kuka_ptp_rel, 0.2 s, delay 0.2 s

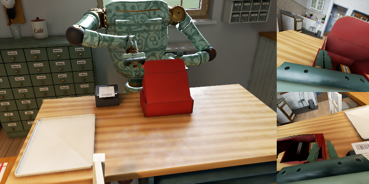R joints 95 23 -110 134 63 -122 155, 451 -58 164, 82 6 -56, 6 -100 -2, 29. L joints 32 43 -71 130 -16 -96 118, 472 170 128, 99 6 -14, 7 -99 8, 2. Torso joints 320. Base. Camera 1466 -201 593, -88 13 -45, 15 99 -2

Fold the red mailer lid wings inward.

R: PTP_REL {A1 9.82, A2 5.12, A3 -1.86, A4 -4.15, A5 6.63, A6 23.30, A7 -31.34}
R: GRIP(35.2)
L: PTP_REL {A1 -0.01, A2 0.03, A3 -0.07, A4 -0.08, A5 -0.07, A6 0.04, A7 0.11}
L: GRIP(0.1)
